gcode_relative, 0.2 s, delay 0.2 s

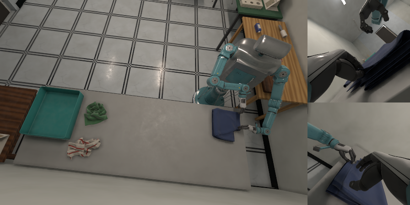R 392 129 938, 17 25 -95, 93 28 23, 46, tips 15 16 124, 21 77 125, 4 77 125. L 526 211 850, 27 -72 -63, -23 59 -77, 0, tips 16 -43 123, 21 -56 125, 4 -55 125. Base. Camera 1213 -471 2195, -37 -12 -92, -44 89 6

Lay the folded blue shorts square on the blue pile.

T1 G91 G1 X0.0 Y0.0 Z0.0 A0.0 B0.0 C0.0 S46.2
T2 G91 G1 X0.1 Y1.3 Z0.4
